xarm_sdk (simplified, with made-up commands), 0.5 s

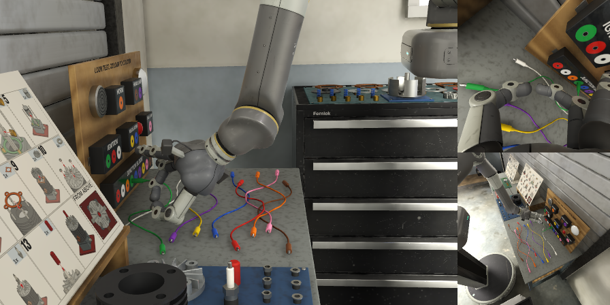R 650 213 65, 77 -7 -63, 37 -76 53, 6, tips 0 -16 158, 30 125 157, 0 13 160, -30 122 159. Base. Camera 275 1131 411, 22 -94 -24, -97 -22 -3
arm.set_servo_cartesian([649.8, 212.6, 65.4, 139.8, -34.5, 51.2])
arm.set_gripper_position(33)
arm.move_thumb(0.0, -15.8, 158.1)
arm.move_index(30.3, 124.6, 157.1)
arm.move_middle(0.0, 13.4, 160.2)
arm.move_ring(-30.3, 122.0, 159.5)
base.move(0.0, 0.0, 0.0)

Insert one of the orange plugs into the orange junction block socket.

arm.set_servo_cartesian([670.0, 201.9, 59.0, 157.1, -48.2, 10.1])
arm.set_gripper_position(35)
arm.move_thumb(0.0, -15.9, 158.2)
arm.move_index(30.3, 124.7, 157.1)
arm.move_middle(0.0, 13.8, 160.5)
arm.move_ring(-30.3, 125.6, 155.9)
